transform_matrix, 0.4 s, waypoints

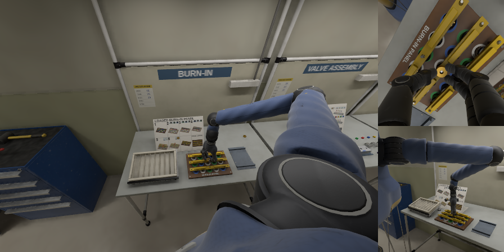R 506 -524 77, 0 0 -100, 100 9 0, 16, tips 0 -20 177, 15 18 178, -15 19 178. Base. Camera 123 -61 889, 62 -45 -64, -59 -81 0
matrix: -0.088 0.996 -0.004 0.506 0.996 0.088 -0.004 -0.524 -0.003 -0.004 -1.000 0.077; gripper: 0.016; thumb: 0.000 -0.020 0.177; index: 0.015 0.018 0.178; middle: -0.015 0.019 0.178
base: 0.000 0.000 0.000

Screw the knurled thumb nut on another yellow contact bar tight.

matrix: 0.609 0.793 -0.002 0.507 0.793 -0.609 -0.003 -0.523 -0.003 0.000 -1.000 0.075; gripper: 0.001; thumb: 0.000 -0.017 0.176; middle: -0.015 0.018 0.178
